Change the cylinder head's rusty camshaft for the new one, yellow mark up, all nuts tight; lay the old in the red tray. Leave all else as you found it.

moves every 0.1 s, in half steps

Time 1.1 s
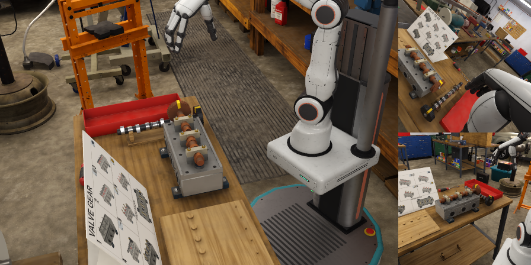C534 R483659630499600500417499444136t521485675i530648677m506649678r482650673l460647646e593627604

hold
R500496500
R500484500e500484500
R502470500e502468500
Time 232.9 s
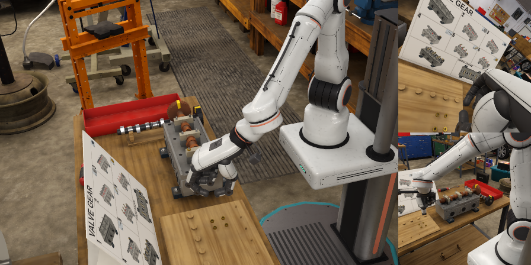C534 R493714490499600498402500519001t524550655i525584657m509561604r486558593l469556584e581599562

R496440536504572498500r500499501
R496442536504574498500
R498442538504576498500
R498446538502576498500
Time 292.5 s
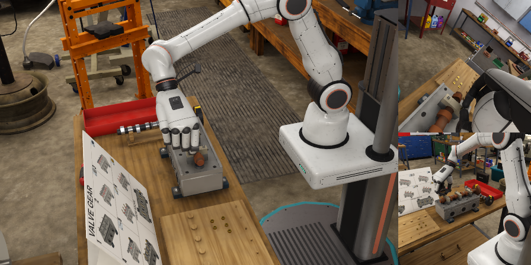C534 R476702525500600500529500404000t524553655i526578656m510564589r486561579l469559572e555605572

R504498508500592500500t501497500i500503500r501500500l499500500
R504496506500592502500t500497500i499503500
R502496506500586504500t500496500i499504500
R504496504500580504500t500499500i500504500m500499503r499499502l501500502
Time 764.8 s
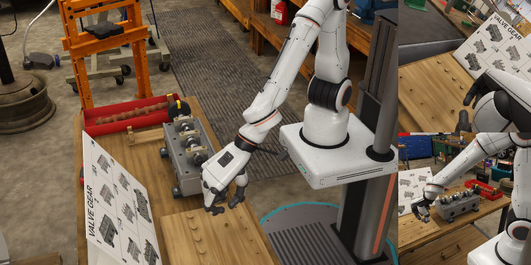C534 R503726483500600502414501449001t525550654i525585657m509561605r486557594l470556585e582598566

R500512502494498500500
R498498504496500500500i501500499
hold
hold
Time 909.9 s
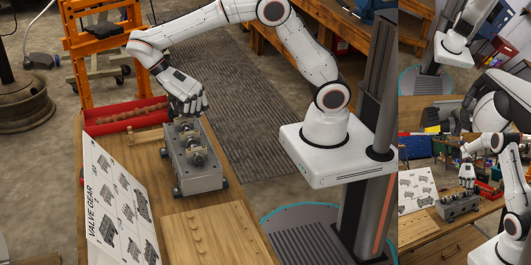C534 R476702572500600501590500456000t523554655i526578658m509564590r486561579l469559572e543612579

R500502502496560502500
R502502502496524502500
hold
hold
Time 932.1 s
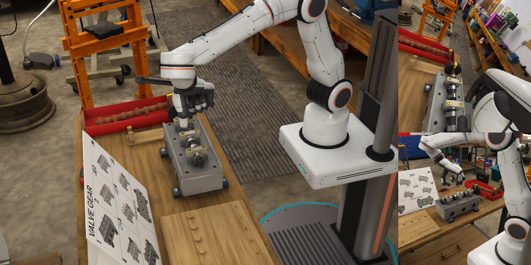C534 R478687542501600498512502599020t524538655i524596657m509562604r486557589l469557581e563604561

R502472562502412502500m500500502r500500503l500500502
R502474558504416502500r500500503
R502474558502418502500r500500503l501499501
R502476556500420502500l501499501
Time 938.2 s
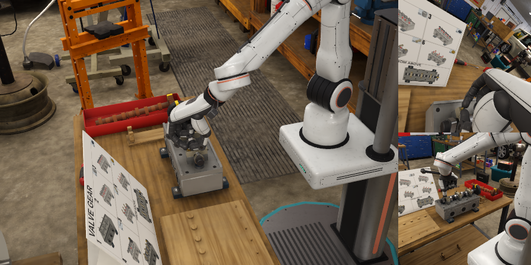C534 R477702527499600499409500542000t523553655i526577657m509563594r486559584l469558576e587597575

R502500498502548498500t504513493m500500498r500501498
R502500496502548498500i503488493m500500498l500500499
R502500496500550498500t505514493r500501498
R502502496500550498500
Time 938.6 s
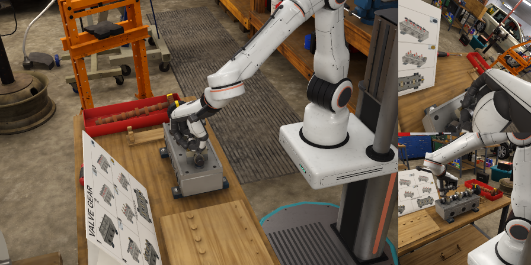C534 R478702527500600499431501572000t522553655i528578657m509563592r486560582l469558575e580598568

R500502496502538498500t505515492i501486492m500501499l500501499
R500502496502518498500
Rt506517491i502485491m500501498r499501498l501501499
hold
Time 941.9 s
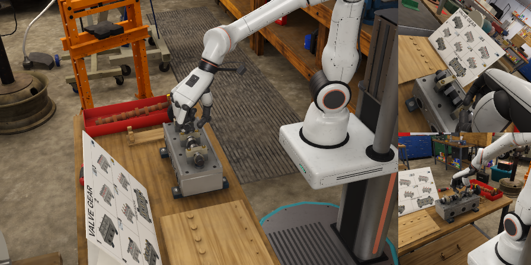C534 R482701552500600499422500437002t524549655i526584657m509562605r486557594l470556584e599597579

hold
hold
R502498500500502500500t500502500i499498500
R502498500500506500500t500505500i500495500
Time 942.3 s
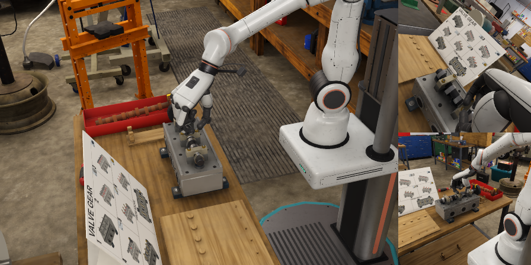C534 R482702552500600500422500437002t524549655i526584657m509562605r486557594l470556584e599597579

R500498500500512500500
R500498500500518500500t500504500i501495500
R502500500500528500500t501499500i501495500
R502500500500538500500t501499499i501495500
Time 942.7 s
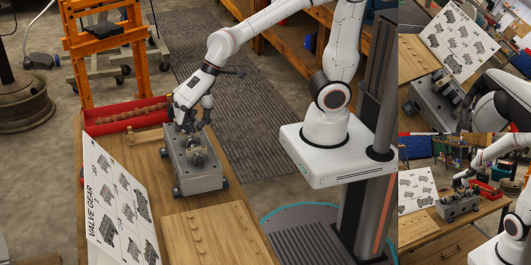C534 R482702552500600499414500449000t524553655i526579657m509562605r486557594l470556584e602597579

R502498500502538500500t501501499i500499499
R502500502502536502500t500505498i500497498m500500498r500500498l500500499
R502500502502534502500i500497497m500500497r500501497l500500497
R502498502500534500500t500506498i500496498m500500496r500500496
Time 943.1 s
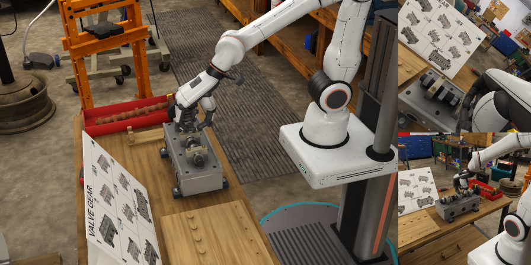C534 R482702552500600500403500475000t524553655i526578657m509562604r486557592l470556583e606598581

R502500502500534500500i501495497m500500496r500501496l500501497
R502500502502534500500t501506497i501494497m500500496l501501497
R502500500502536500500r500501497
R502498500502540500500t502507496i501493496m500500498l501500498
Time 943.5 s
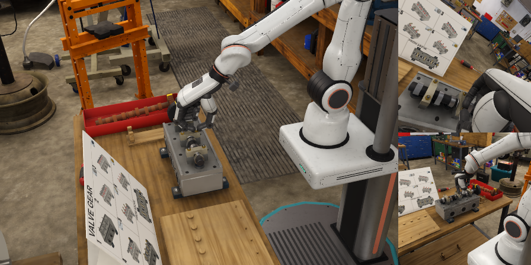C534 R482702552500600499400500502000t523553655i526578657m509562599r486558588l470557580e607598583

R502500500502544500500
R502500500502546500500t503509496i502491496m500500498r499501498l500500499
R502500500502548500500
R502500500502550500500t504510495i502490495m500500497r499501498l500501498
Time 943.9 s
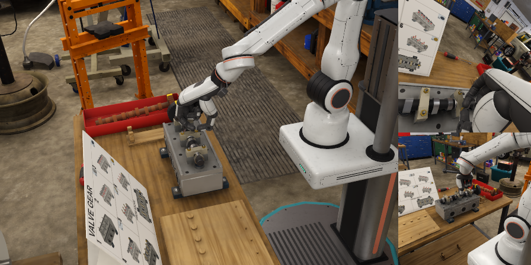C534 R483702552500600499407500536000t523553655i526578657m509562597r486559586l470557578e603597583

R502500498502550498500
R502500498502548498500t504511494i502490494r500501498
R502500498502548498500
R502502498502548498500t504512494i502489494m500501498r500501498l501500499
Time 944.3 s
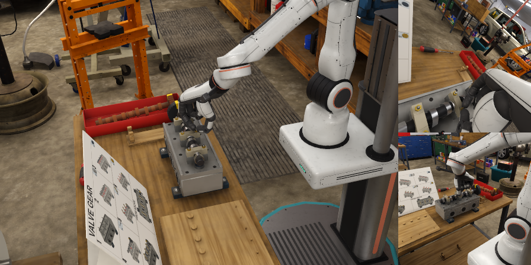C534 R483702552499600499426500568000t523553655i527578657m509562595r486559584l469558577e594597579

R502500496500548498500
R502502496500550498500t504513494i501488493m500501498l500500498
R502502498500550498500
R502502498500548496500t505514493i502486492m500500498r500501498l500501499
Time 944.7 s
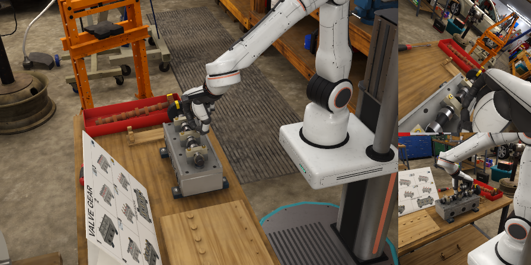C534 R483702552499600499457500590000t522554655i526578658m509563593r486560583l469558575e584597574

R502502498500538496500
R500502498500520498500t506515492i503485491l501501499
hold
Rt506516491i503484490m500501499r500500498l500500499
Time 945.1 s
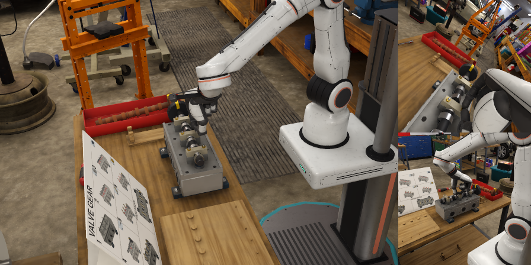C534 R483702552499600499473501596000t522554655i526579658m509563591r486561582l469559574e579598570

hold
Rt504509496i502490495m500500499r500500499
R500500498t500501500i500499500m500499501r500500501
Rt500499500i500501500l501500501
R500498500t500498500i500502500
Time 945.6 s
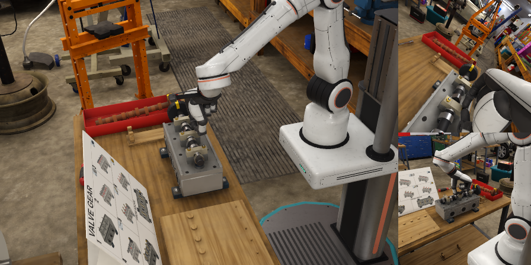C534 R483702551500600499473501596000t522554655i526580658m510563591r486560581l469559574e579598570

R502494500t500497500i500502500
R502482502t500496500i500503500
R498468508t501492500i499508499m500499506r500497504l500499502
R494452520t502494500m499500509r500497505l501496505
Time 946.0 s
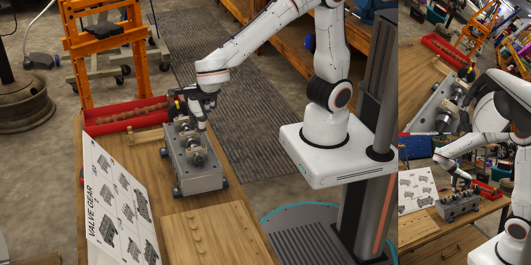C534 R483697552500600499473501596005t522547655i525585657m509562595r486559584l469558575e580598571

R484452542i499505499m499500509r500499504
R470474572m500500503r500500503l502497505
R458492596500502500500t501500500m500500503r500500503l501500502
R456498604i500499500m500500503l501500503
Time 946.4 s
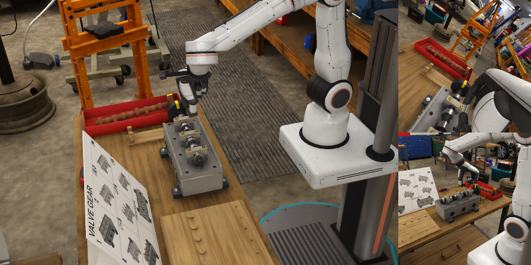C534 R476692569501600498474502596009t524545655i525589657m509562601r486558588l470555580e581598574

R458498600502502500500r500500503
R460498596m500500503r500500503l500500502
R466504580502502502500m500500503r500500503l500500502
R478512556r500500503
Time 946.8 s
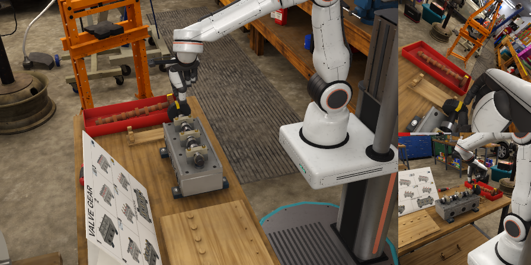C534 R467692587501600498475502597008t524545655i525588657m509562605r486558592l470554583e578598576

R488518534r500499502l500501502
R496520514
R500516502
R502508498
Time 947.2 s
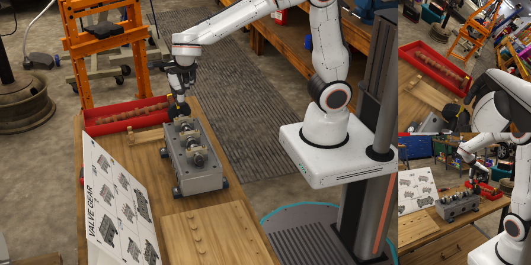C534 R466696590501600499475501597008t524545655i525588657m509562605r486557594l470555585e576599576

hold
hold
hold
R502502502
R502506502
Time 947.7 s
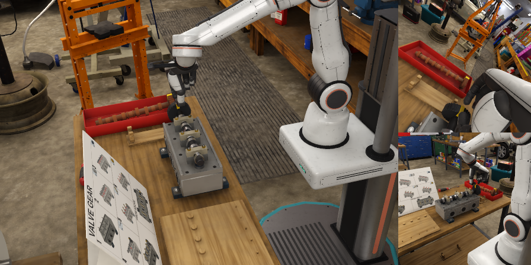C534 R466697590500600499475501597008t524545655i525588657m509562605r486557594l470555585e576599576

R502508502
R500508500
R502508500
R502508500
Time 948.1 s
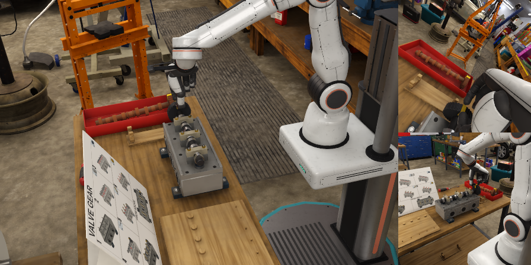C534 R466699590500600499475501597008t524545655i525588657m509562605r486557594l470555585e575599576

hold
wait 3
Rt500502500i500497500
Rt500505500i501494500
hold
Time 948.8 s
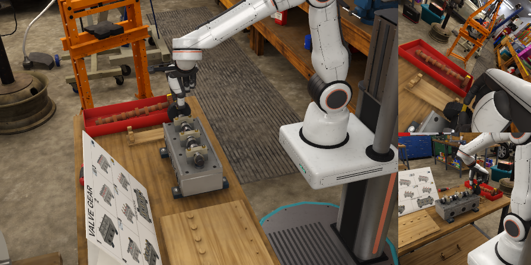C534 R466699590500600499475501597005t524547655i525586657m509562605r486557594l470555585e575599576

Rt500504500i501494500
Rt500499500i500498499
Rt500501498i500496497m500500499r500500499l500500499
Rt501503497i501495496m500499495r500500496l501500496
Ri501496498
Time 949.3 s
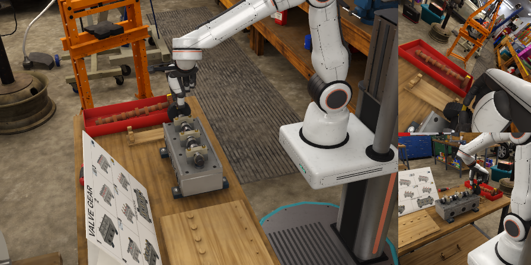C534 R466699590500600499475501597003t524548654i525584657m509562604r486557592l470555583e575599576

R502500500m500500495r500500496l501501496
Rt500504498i500495498m500500495r500500496l501501496
Rt500505498r500500496
Ri501494498m500500496r499501496l500501497
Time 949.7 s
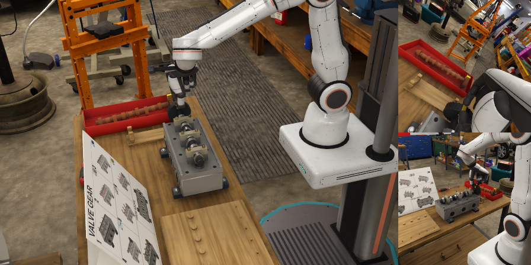C534 R466699590500600499475501597003t524548654i525583657m509561597r487557587l470556578e575599576

Rm500500496r499501496l500501497
hold
R504500500m500500496r500501496l500501497
hold
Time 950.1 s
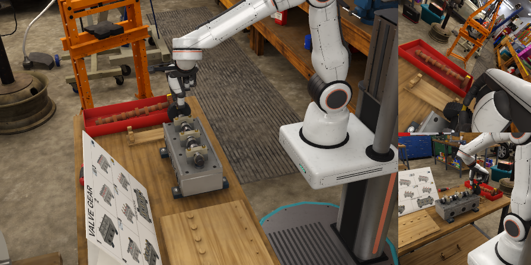C534 R466699590500600499475501597003t525548654i526583657m509561593r486557583l469558575e575599576

R506500500m500501497r500502498l500501498
hold
R506500500m500502498r499502499l500501499
hold
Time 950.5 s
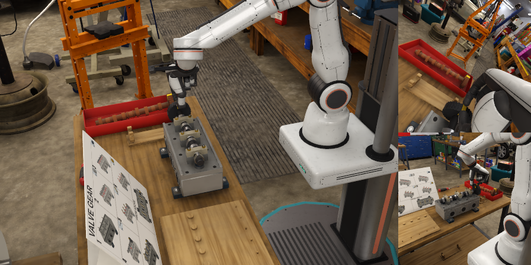C534 R467699591500600499475501597003t525548654i526583657m509563590r486559581l469559573e575599576

R506500502r499502499
hold
R504500500
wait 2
Rt500503499i500497499
Rt500501500i500499500
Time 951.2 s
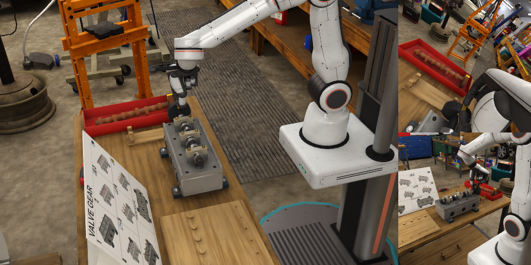C534 R467699591500600499475501597004t525548655i525583657m509564589r485561580l469559572e576598576

Rt500499500i500501500
Rt500498500i500502500
Rt500497500i500503500
Rt500496500i500503500
Rt500492500i499509500m500499505r500498503l500499502
